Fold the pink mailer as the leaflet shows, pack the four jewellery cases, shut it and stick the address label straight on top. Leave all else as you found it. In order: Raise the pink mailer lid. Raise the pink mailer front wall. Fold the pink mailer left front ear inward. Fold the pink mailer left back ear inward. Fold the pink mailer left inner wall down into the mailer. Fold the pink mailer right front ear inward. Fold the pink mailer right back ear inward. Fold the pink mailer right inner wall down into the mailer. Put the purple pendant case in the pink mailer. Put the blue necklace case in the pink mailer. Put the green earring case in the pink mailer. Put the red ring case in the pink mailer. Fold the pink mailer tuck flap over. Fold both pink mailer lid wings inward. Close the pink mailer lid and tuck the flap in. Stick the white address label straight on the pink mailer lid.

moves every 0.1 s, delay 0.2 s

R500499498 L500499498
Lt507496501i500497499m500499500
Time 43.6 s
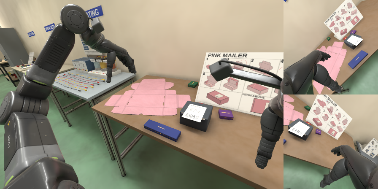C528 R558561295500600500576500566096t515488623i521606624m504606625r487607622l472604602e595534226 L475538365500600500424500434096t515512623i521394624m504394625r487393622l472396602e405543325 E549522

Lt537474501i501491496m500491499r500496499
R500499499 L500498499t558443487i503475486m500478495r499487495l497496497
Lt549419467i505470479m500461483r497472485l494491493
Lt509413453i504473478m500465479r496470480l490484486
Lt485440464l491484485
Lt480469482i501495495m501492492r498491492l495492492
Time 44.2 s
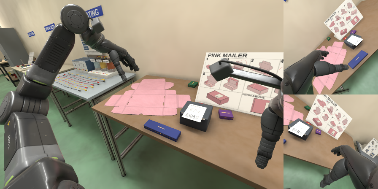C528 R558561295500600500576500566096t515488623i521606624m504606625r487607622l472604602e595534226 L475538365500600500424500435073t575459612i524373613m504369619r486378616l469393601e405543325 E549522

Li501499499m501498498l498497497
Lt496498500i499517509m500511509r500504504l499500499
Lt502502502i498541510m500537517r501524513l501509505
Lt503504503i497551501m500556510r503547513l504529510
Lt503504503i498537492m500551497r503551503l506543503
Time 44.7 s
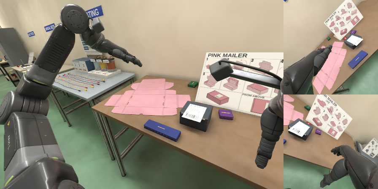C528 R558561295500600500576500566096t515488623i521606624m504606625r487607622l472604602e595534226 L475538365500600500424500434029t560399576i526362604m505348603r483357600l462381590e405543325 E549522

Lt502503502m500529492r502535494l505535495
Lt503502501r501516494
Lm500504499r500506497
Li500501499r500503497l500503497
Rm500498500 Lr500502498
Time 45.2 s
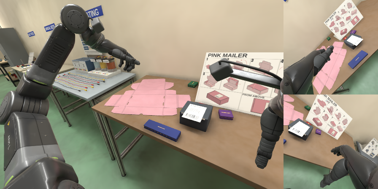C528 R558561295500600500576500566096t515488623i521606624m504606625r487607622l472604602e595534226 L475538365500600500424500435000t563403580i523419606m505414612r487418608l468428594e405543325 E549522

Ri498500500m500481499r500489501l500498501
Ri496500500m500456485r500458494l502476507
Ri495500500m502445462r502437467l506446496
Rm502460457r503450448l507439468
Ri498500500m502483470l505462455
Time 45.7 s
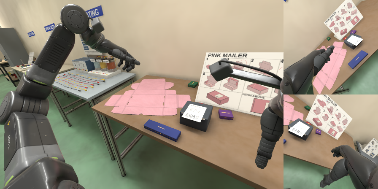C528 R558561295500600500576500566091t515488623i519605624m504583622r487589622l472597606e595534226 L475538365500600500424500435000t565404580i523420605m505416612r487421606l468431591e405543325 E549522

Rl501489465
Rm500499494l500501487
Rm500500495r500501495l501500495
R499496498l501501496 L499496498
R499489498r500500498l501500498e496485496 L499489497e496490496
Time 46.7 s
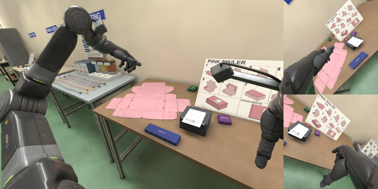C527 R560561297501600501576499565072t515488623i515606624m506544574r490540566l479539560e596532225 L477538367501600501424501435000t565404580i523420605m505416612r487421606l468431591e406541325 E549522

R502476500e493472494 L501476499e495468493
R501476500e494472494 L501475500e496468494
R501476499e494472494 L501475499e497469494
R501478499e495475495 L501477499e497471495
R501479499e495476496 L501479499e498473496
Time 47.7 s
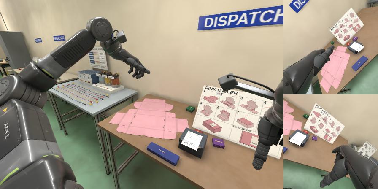C523 R570564305500600500576500565072t515488623i515606624m506544574r490540566l479539560e600530227 L488541376501600500424501435000t565404580i523420605m505416612r487421606l468431591e413534328 E549522

L501499499500500500500
hold
hold
hold
B501501501
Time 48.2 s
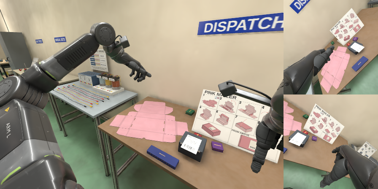C523 R572566306500600500576500565072t515488623i515606624m506544574r490540566l479539560e601531227 L489543377500600500424500435000t565404580i523420605m505416612r487421606l468431591e413535328 E549522

B503506502
B506513505
B509521508
B512528511
B516534513
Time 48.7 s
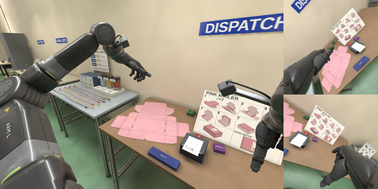C523 R571566307500600500576500565072t515488623i515606624m506544574r490540566l479539560e600531227 L489542378500600500424501435000t565404580i523420605m505416612r487421606l468431591e413535329 E549522

B518540515
B520545517
B522549518
B524552520
B525556521
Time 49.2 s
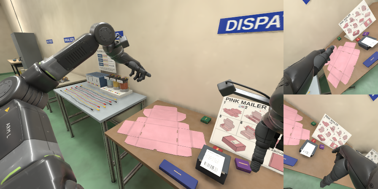C523 R571566306500600500576500565072t515488623i515606624m506544574r490540566l479539560e601530224 L489543377500600500424500435000t565404580i523420605m505416612r487421606l468431591e414535327 E549522

B526559522
B526560522
B526559523
B525556522
B524555521
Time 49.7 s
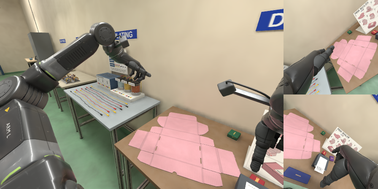C523 R571566306500600500576500565072t515488623i515606624m506544574r490540566l479539560e601530223 L489543377500600500424500435000t565404580i523420605m505416612r487421606l468431591e415535325 E549522

B523553519
B522548518
B520543517
B517538515
B514532512
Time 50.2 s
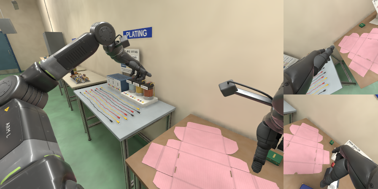C523 R572566306500600500576500565072t515488623i515606624m506544574r490540566l479539560e602530223 L489543377500600500424500435000t565404580i523420605m505416612r487421606l468431591e415534326 E549522

B512526510
B509518507
B505511504
hold
hold
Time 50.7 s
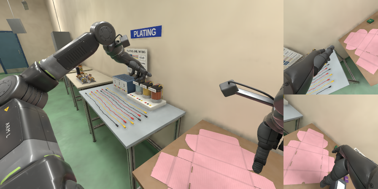C523 R572566305500600500576500565072t515488623i515606624m506544574r490540566l479539560e602530225 L489543376501600500424500435000t565404580i523420605m505416612r487421606l468431591e414534327 E549522

hold
hold
hold
hold
hold
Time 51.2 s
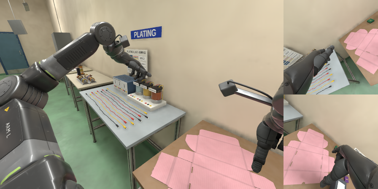C523 R572566306500600500576500565072t515488623i515606624m506544574r490540566l479539560e601530227 L489542377500600500424500435000t565404580i523420605m505416612r487421606l468431591e413535329 E549522

hold
hold
hold
hold
E497501
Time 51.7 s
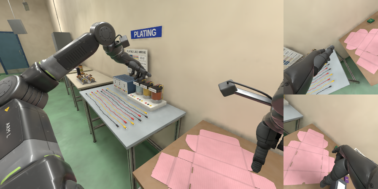C523 R572566306500600500576500565072t515488623i515606624m506544574r490540566l479539560e601530227 L489543377500600500424500435000t565404580i523420605m505416612r487421606l468431591e413535328 E549522

E480508
E450520
E415535
E387547
E371553
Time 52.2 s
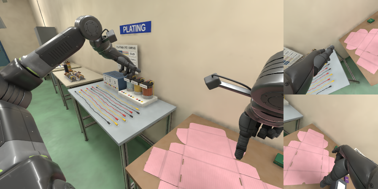C525 R566565311500600500571500570072t515488623i515606624m506544574r490540566l479539560e601530234 L478542376500600500429500430000t565404580i523420605m505416612r487421606l468431591e406534322 E545523

E372552
E389545
E420533
hold
hold
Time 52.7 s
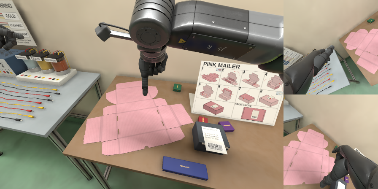C540 R504559336500600500516500599072t515488623i515606624m506544574r490540566l479539560e577524295 L395536337500600500484500401000t565404580i523420605m505416612r487421606l468431591e369528251 E509538

hold
hold
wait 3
L501499500
L498501501501499499500
L491504502501496498500
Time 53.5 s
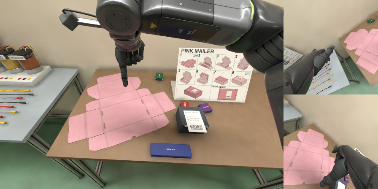C544 R487558336500600500500500600072t515488623i515606624m506544574r490540566l479539560e566523307 L379535320500600500500500400000t565404580i523420605m505416612r487421606l468431591e367527231 E500542

L483508505502493497500
L475514508503490495500
L469520511504488493500
L464527513503485492500
L461534516503484492500
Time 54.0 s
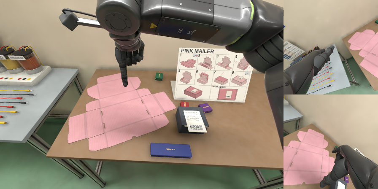C544 R487558336500600500500500600072t515488623i515606624m506544574r490540566l479539560e566523307 L371539323506600504510504401000t565404580i523420605m505416612r487421606l468431591e365532231 E500542

L461543520503482491500
L464552524502482490500
L469559529501481490500e499548522
L476565535500482491500e503549529
L487569542500483492500e508552536
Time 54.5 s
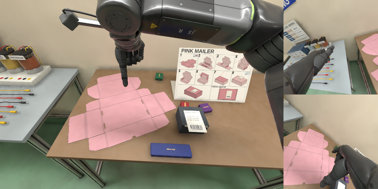C544 R487558336500600500500500600072t515488623i515606624m506544574r490540566l479539560e566523307 L355557331519598512536504407000t565404580i523420605m505416612r487421606l468431591e362551236 E500542

L499571548499485494500e513548540
L512570552498487496500e519545544
L524565555497489499500
L535560557496491502500
L544552558497494506500
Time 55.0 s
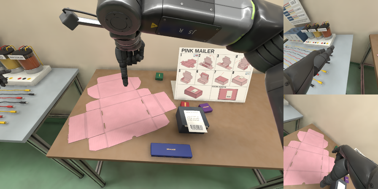C544 R487558336500600500500500600072t515488623i515606624m506544574r490540566l479539560e566523306 L351594355528595516561495421000t565404580i523420605m504416612r487421606l468431591e367575253 E500542

L552540557498497508500
L559529556500499510500
L562517554501500512500
L564507551503501513500
L564496546505502513500
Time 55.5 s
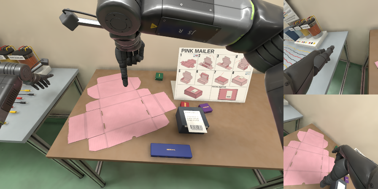C544 R487558336500600500500500600072t515488623i515606624m506544574r490540566l479539560e566523306 L373616383517598514567499426000t565404580i523420605m504416612r487421606l468431591e384587278 E500542

L562490540506503513500
L557485534506504513500
L550484528506504512500
L537487518504503512500
L524491510502501511500
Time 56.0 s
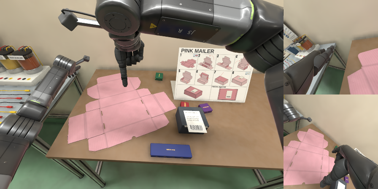C544 R486558336500600500500500600072t515488623i515606624m506544574r490540566l479539560e565522306 L402614404497598521562519423000t565404580i523420605m504416612r487421606l468431591e404588297 E500542

L515494505500501509500
L509495502500501505500
L505497500500500503500
hold
hold
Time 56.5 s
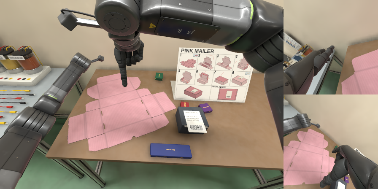C544 R486558336500600500500500600072t515488623i515606624m506544574r490540566l479539560e565522306 L411611409483596523556529423000t565404580i523420605m504416612r487421606l468431591e413586302 E500542

hold
hold
hold
L502497498
hold
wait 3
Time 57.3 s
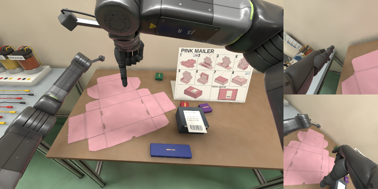C544 R486558336500600500500500600072t515488623i515606624m506544574r490540566l479539560e565522306 L411610408483596523557529423000t565404580i523420605m504416612r487421606l468431591e413586302 E500542

R500500498499500501500
R498502496498500503500
R495504494495499505500e502503501
R493506491492499507500e505504501
R489507487489499510500e505504501
R486508483487499514500e506507502
R483508480484499517500e508508502
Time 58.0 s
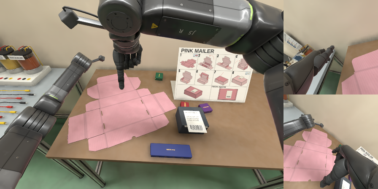C544 R483560333492599492499508600072t515488623i515606624m506544574r490540566l479539560e566523306 L411610408483596523557529423000t565404580i523420605m504416612r487421606l468431591e413586302 E500542

R481506477480500519500e509509502
R478502474477502522500e509510502
R476496472474503524500e511511502
R475489472471505526500e511515503
R475481474467507528500e513514502
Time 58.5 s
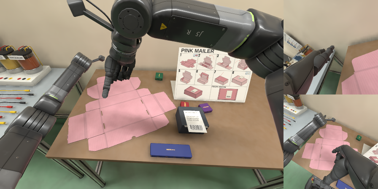C544 R472563321463585462492538592072t515488623i515606624m506544574r490540566l479539560e569527307 L411610408483596523557529423000t565404580i523420605m504416612r487421606l468431591e413586302 E500542

R476473477464510530500e513516502
R479463484461513531500e516517501
R483455493457516531500e515518501
R489449506454518531500e516518500
R495447519451520531500e515521500
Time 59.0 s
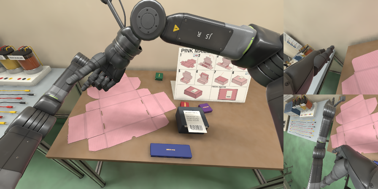C544 R458549310425525438476577560072t515488623i515606624m506544574r490540566l479539560e576534308 L411610408483596523557529423000t565404580i523420605m504416612r487421606l468431591e413586302 E500542

R501449533448522531500e514523501
R505456545443523529500e511526501
R505468551439523527500e503526503
R503484550436520525500
R498501545432516524500
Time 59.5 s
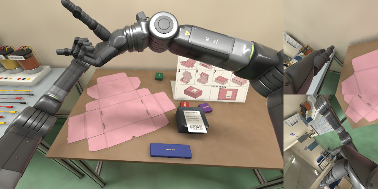C544 R456524323417450477447585506072t515488623i515606624m506544574r490540566l479539560e582543308 L411610408483596523557529423000t565404580i523420605m504416612r487421606l468431591e413586302 E500542

R494515539430513524500
R493527533430511523500e479538506
R494538528431509523500e478539504
R495546521432509523500e477537502
R496552513434510523500e477536500
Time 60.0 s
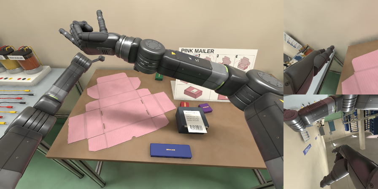C544 R456528351449454573414519452072t515488623i515606624m506544574r490540566l479539560e576558311 L411610408483596523557529423000t565404580i523420605m504416612r487421606l468431591e413586302 E500542

R497556507436511521500e478534498
R501558503441513519500e481533496
R508560502445515515500e486531495
R518561502449517511500e492528493
R526560503453518506500
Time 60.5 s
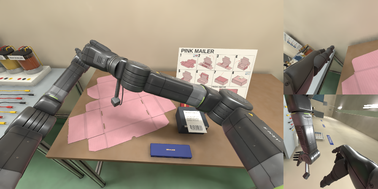C544 R455558357468535588415448490072t515488623i515606624m506544574r490540566l479539560e566575311 L411611408483596523557529423000t565404580i523420605m504416612r487421606l468431591e413586302 E500542

R533557502458518502500
R537555500462517498500e505519492
R539552496465515496500e507518492
R537545492469512495500e507515492
R534538489473510494500e508511493
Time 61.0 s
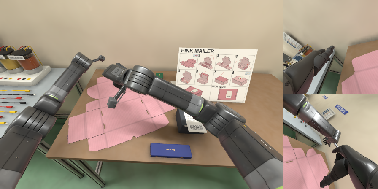C544 R468587357484584552425455548072t515488623i515606624m506544574r490540566l479539560e566587307 L411610408483596523557529423000t565404580i523420605m504416612r487421606l468431591e413586302 E500542

R530531488477507495500e507509494
R525524488481505496500e506507495
R520518489485504496500e505506496
R515512491489503497500
R510508493493502498500
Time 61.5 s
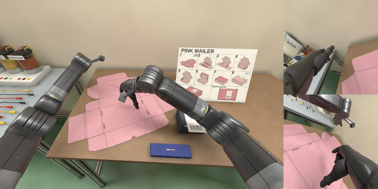C544 R484606351496599512432489572072t515488623i515606624m506544574r490540566l479539560e570593303 L411610408483596523557529423000t565404580i523420605m504416612r487421606l468431591e413586302 E500542

hold
hold
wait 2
R501499499
R502498498
hold
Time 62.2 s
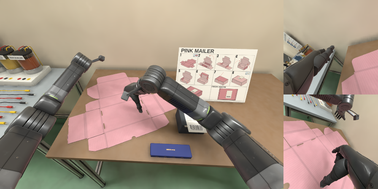C544 R488610348499600501434499575072t515488623i515606624m506544574r490540566l479539560e571594302 L411610408483596523557529423000t565404580i523420605m504416612r487421606l468431591e413586302 E500542

hold
hold
R501518499499500500500t500503501i500497501 L501520499i500509496m500510495r501510495l501508496
R501536499t500508502i500492502 L501542499i500513493m500514492r501514492l502511494
R501544499t500511501i500489501 L501558498500501500500i500513493m500513492r501513492l502510493
R501536500t500512500i500488499 L501551499i500503498m500503498r500503498l500502498
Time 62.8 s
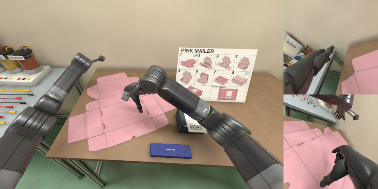C544 R488610348499600501434499575072t515488623i515605624m506544574r490540566l479539560e571595302 L411610408483596523557529423000t565404580i523420604m504417611r487422606l468431591e413586302 E500542

R501532499t500509498i500491497 L501533498i500503498m500503498r500503498l500502498
R501528498 L501512499
R501517498t500503497
Rt500504501i500496500r500500499l500500499
Rt500499500i500500499r499500500
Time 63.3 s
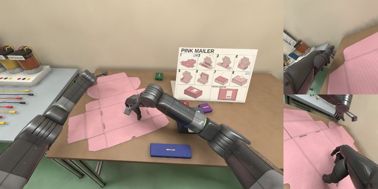C544 R488630347499600500434500575047t515504623i516588623m506544574r490540566l479539560e573604296 L411633408483596524556529422000t565404580i523434597m505431602r488437597l470443583e416594299 E500542

Rt499500499r499500500
Rt498499498r500500501
Rt497500499 Li499506502r500507502l500505502
Lr500508493l500506496
Li499505503r500508493l501506495
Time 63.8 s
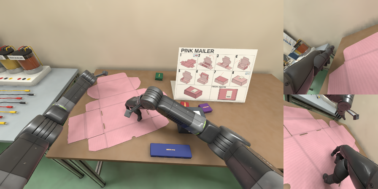C544 R488632347499600500434500575045t515506622i516588622m506544574r490540566l479539559e573605295 L411633408483596524556529422000t565404580i523435596m505432602r488437596l470443583e416594300 E500542

Rl500500501 Li499501504r501508492l502506494
Li500490506r501506492l502505496
Li500490506r501506492l502505497
Rr500500499 Li501489505r501505493l502505496
Li501488504r501506495l502505496
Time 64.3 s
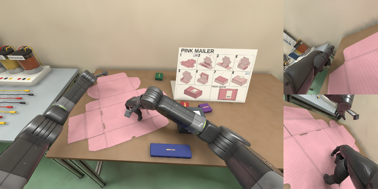C544 R488632347499600500434500575045t512505622i516588622m506544574r490540567l478539560e573605295 L411633408483596524556529422000t565404580i521438602m505432602r488450587l471453577e416594300 E500542

Li501488503r501505496l502504496
Li500487503r501505495l502504496
Li500488502r500505495l502504496
Li500491502r500505495l501504496
Li500493502r500505495l501504496
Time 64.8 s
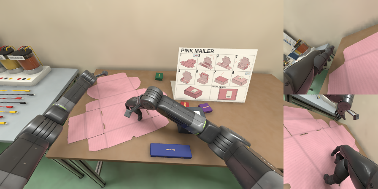C544 R488632347499600500434500575045t512506622i516588622m506544574r490540566l478539560e573605295 L411633408483596524556529422000t565404580i522418610m505432602r490458578l475460571e416594300 E500542

Li500495502r501504495l501504495
R501502499 Li500495502r501504494l501503495
R501505499 Li500495502
R501507499 Li500495501l501501498
R501506499 Li500495501
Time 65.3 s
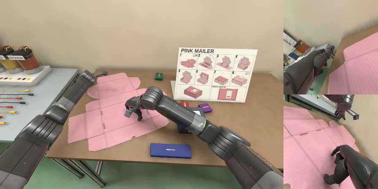C544 R488632347499600500434500575045t512505622i516588622m506544574r490540566l478539560e573605295 L411633408483596524556529422000t565404580i522407613m505432602r490465570l477466565e416594300 E500542

R501507499t501500499 Li500495501
R501509499 L501499499i500496501
Rt501501500 Li500496501
Li500496501
Rt502502501 Li501495501
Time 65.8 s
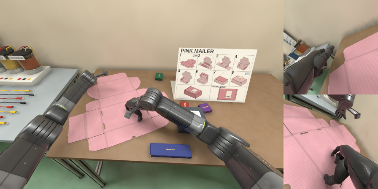C544 R488634348499600500434500575046t512505621i516588622m506544574r490540566l478539560e572605295 L411633409483596524556529423000t565404580i523398615m505432602r491467567l478467562e416594300 E500542

Rt502502500i499500501 Li501495500
Li500495500
R502509499 Li499506504
R502511499 Li500495500
Rt503503499 Li501493498
